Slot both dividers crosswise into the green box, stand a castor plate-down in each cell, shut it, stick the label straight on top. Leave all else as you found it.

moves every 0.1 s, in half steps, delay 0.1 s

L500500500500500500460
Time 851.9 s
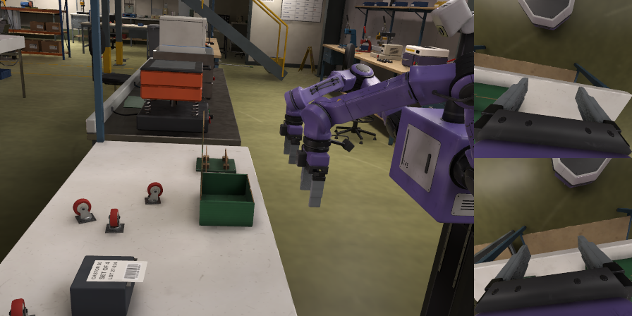C520 R554635622500600500507500400094e620564672 L552620507500600500507500400094e619533467

L490500484500494500460
L478502460500484502465
L458502424499470504500
L440504393499458504500
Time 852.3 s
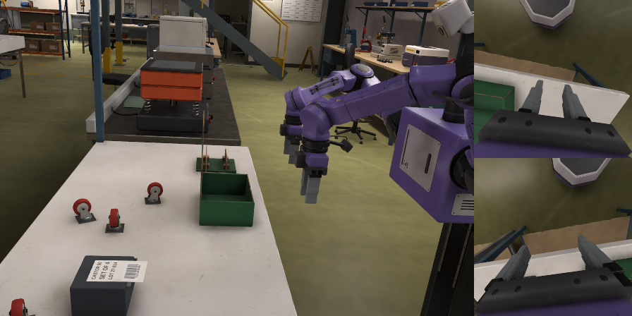C520 R554635622500600500507500400094e620564672 L550620504500600500511500401040e618533466

L428504371499448506500e484520475
L420506357497442506500e476528474
L418506353497440506500
L417506351495440505500
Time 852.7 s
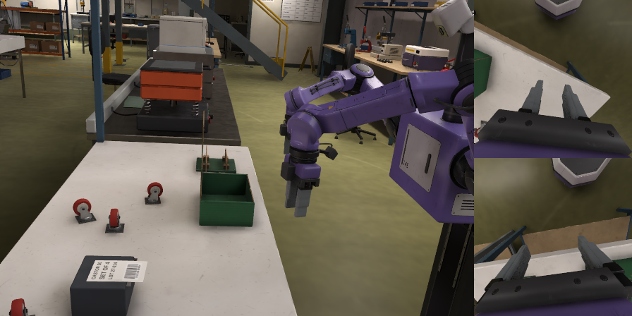C520 R554635622500600500507500400094e620564672 L539621484497600499539500408040e616536463

L417506351495440505500
L415506349495440507500
L417506351495440507500
L418506353493442505500
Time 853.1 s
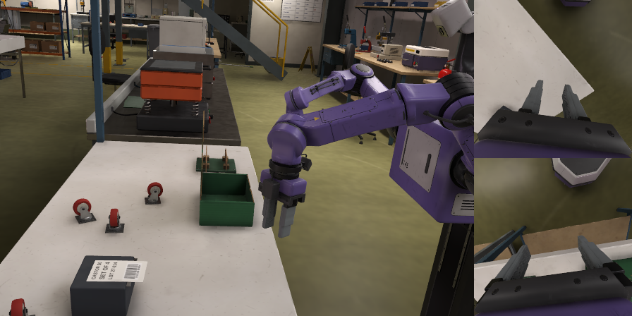C520 R554635622500600500507500400094e620564672 L525622459496600496568500426040e609543461

L430504371493448505500
L442504395495458503500
L461502431495472503500
hold
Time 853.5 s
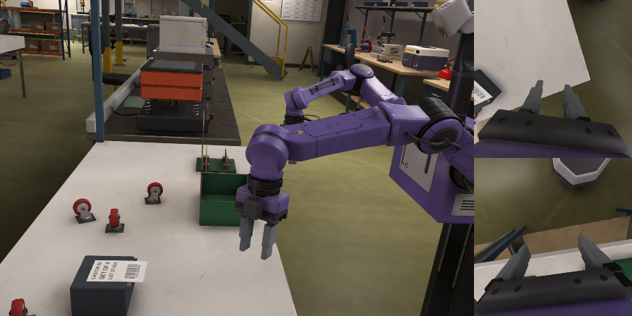C520 R554635622500600500507500400094e620564672 L514623439496600492586500448040e599556460

L492500487498494502500
L498498498
hold
hold
B501500500
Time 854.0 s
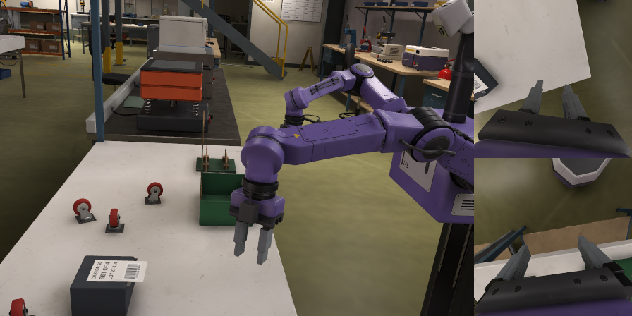C520 R554635622500600500507500400094e620564672 L512623436495599491588500452040e596560460

B509500498
B523500494
B539500489
B552499486
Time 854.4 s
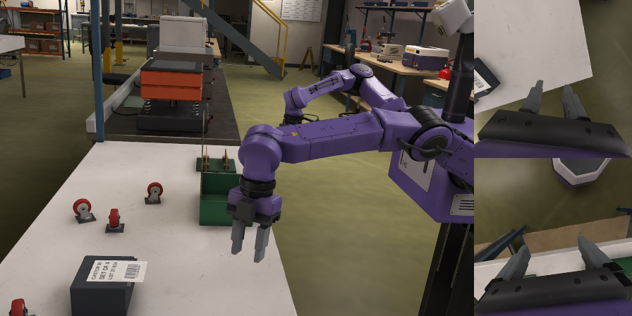C520 R552634623499600500507500400094e617564672 L509622437494599491588500452040e592560460

B560499484
B563499484
B561499485
B554499486
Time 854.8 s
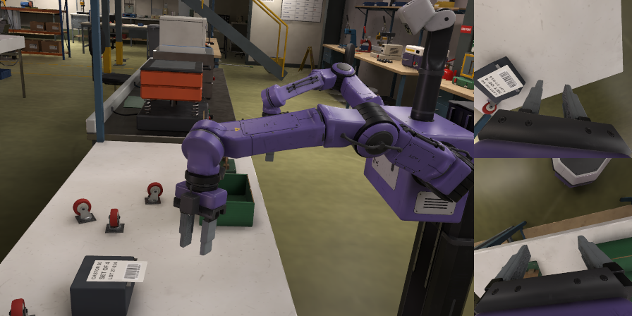C520 R531635626500600500502500400094e600564673 L480623442495599491585500448040e566560463

B542500489
B527500494
B513500496
B508500489
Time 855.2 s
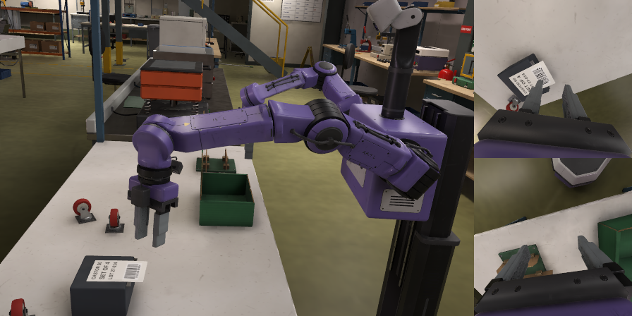C520 R515635630501600500499500400094e586564674 L458624447495599491584499445040e545560465

B513500476
R502500502 L499500504 B524499458
L489506506 B533498443
L489506508 B540498433
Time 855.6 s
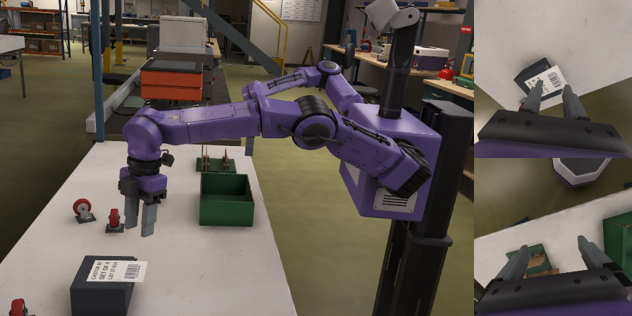C520 R517634636499600500493500400094e588564676 L449622457493599492580501440040e535560470

R499502504 B544497428
L502496502 B546497425
L502498502 B544497425
B540497433
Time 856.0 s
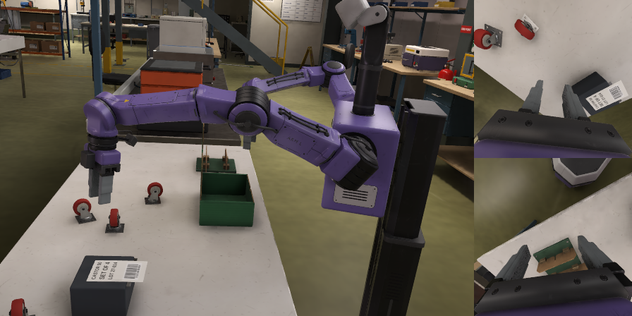C520 R519634658500600500474500404094e597564683 L416623496492599493567500426040e504561492

B534498443
L503498496 B526499458
B516499475
R501496494 L504498490
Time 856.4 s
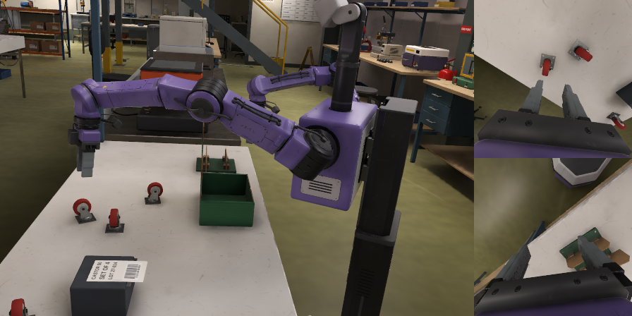C520 R524635676500600500458500409094e606564687 L396624534492599494554499416040e482561514

L504498490
hold
hold
R498502502
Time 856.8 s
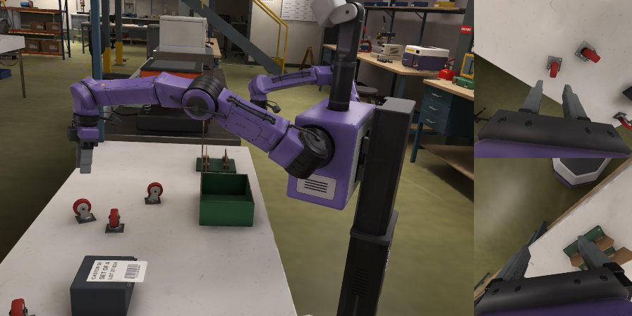C520 R525634677500600500457500410094e606564687 L395623536491599494552500415040e480561516

hold
hold
hold
R492500497500482500460 L500524500500500500504
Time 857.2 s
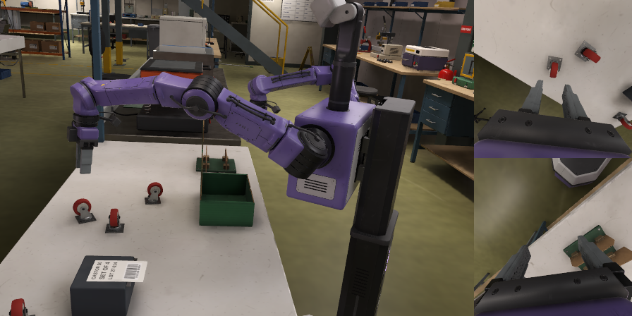C520 R524635677500600500457500410094e606564687 L395623536491599494552500415040e480561516

R483500495500464500460 L500550500
R475502494500448500460 L500570500
R469500491500440500476 L500570500
R465502488500430500500 L500550500
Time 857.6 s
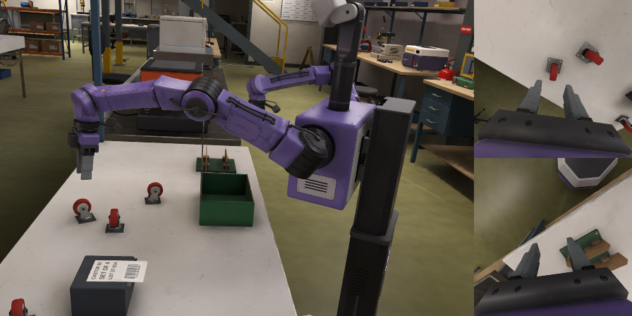C520 R522635676500600500471500404051e604563687 L395629536491599494552500415044e479562516

R461500488500418500500e459508503
R456500487500406500500
R450502486500396502500
R446502483500388502500
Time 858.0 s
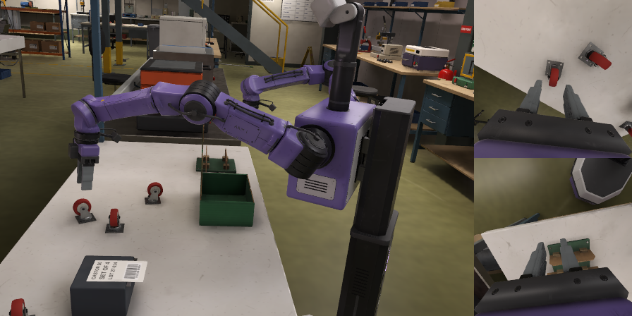C520 R516635675501600500514500401030e597564687 L395636536491599494552500415044e478564516

R444500483500386502500
R446498483500384500500e446512497
R446498483500384500500e448516498
R446498483500386500500e450522498
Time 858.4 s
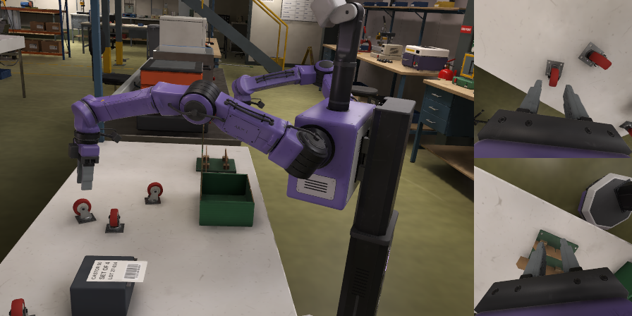C520 R507635672500600500570500428030e588565687 L395636536491599494552500415044e478564516

R446498485500390502500
R454500486500402502500
R461506488500420502500
R477520492500446500500
